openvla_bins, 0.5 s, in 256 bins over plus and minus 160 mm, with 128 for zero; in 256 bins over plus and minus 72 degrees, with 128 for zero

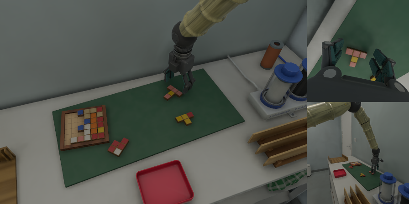R 100 -78 951, -1 63 77, 72 54 -43, 83. Camera 735, 1 -64 -77

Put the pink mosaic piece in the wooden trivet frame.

128 132 132 128 128 128 188
